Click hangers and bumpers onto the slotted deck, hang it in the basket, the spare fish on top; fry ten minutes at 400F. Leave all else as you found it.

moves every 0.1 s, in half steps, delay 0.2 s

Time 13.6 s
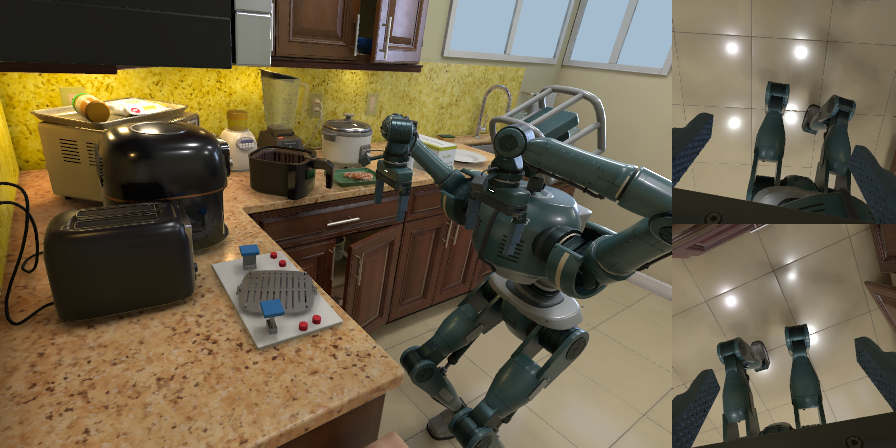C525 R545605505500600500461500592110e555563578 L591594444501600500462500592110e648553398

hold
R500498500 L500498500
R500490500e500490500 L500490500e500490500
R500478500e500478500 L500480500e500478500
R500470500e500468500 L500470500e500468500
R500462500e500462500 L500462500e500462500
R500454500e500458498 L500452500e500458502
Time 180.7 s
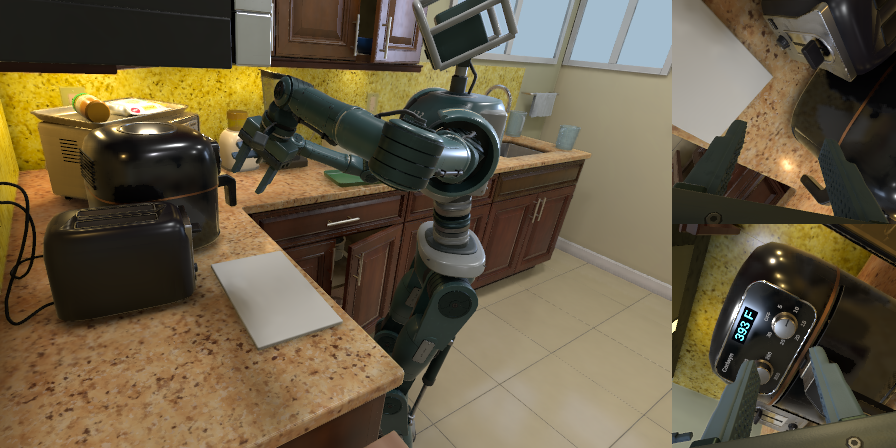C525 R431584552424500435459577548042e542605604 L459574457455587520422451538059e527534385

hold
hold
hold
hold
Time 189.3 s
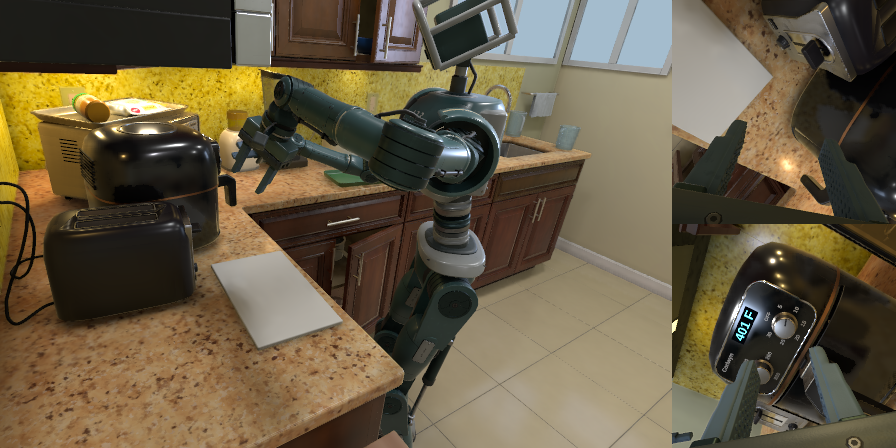C525 R431584552424500435459577548042e542605604 L459574457455587520422451538059e527534385

hold
hold
hold
hold
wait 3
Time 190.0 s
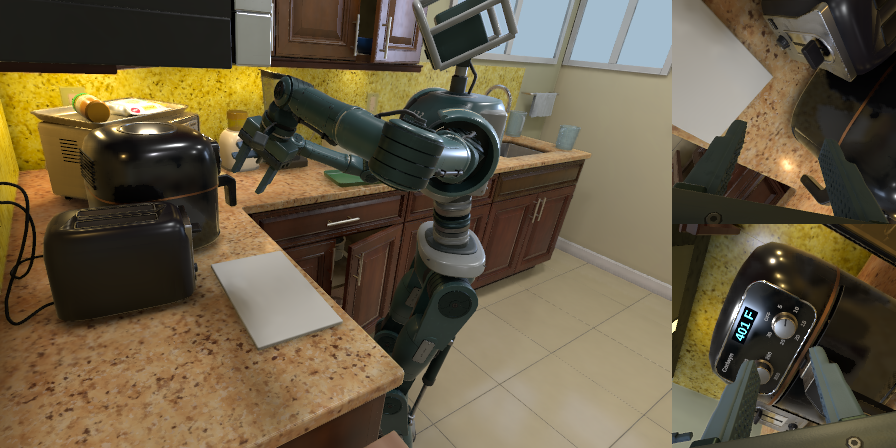C525 R431584552424500435459577548042e542605604 L459574457455587520422451538059e527534385

hold
hold
hold
hold
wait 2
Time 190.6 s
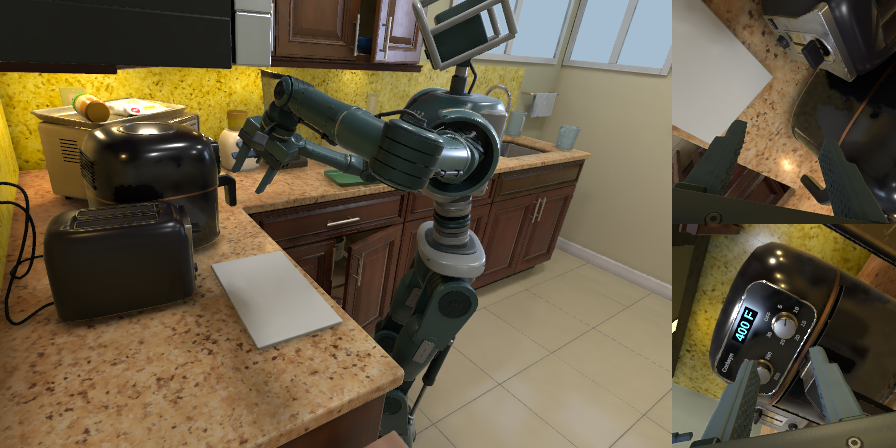C525 R431584552424500435459577548042e542605604 L459574457455587520422451538059e527534385

hold
hold
hold
hold
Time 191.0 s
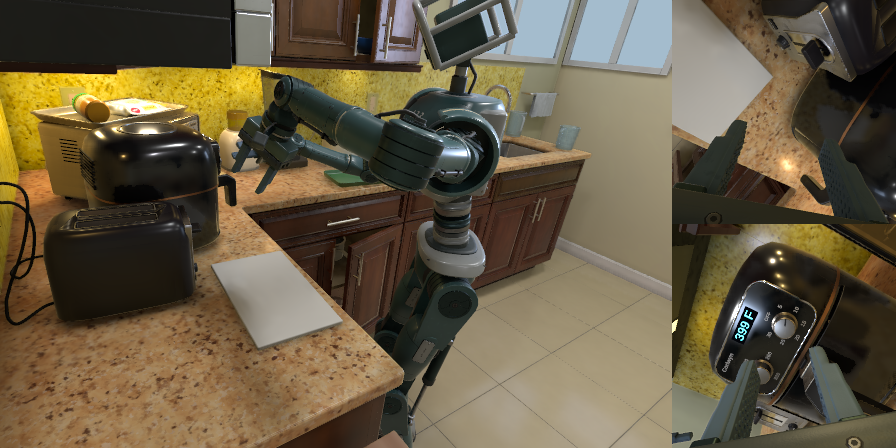C525 R431584552424500435459577548042e542605604 L459574457455587520422451538059e527534385

hold
hold
hold
hold
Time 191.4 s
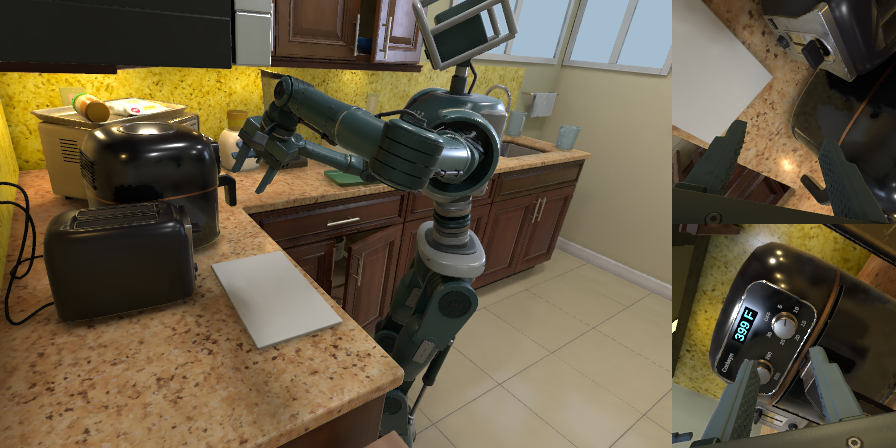C525 R431584552424500435459577548042e542605604 L459574457455587520422451538059e527534385

hold
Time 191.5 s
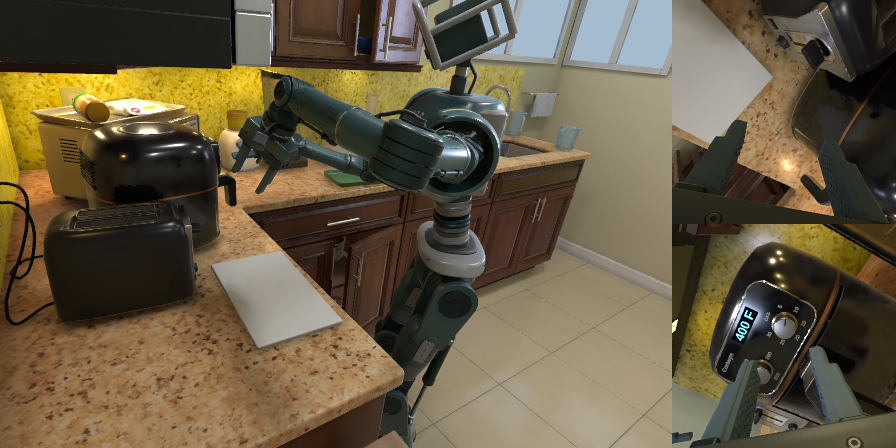C525 R431584552424500435459577548042e542605604 L459574457455587520422451538059e527534385

hold
hold
hold
hold
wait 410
done
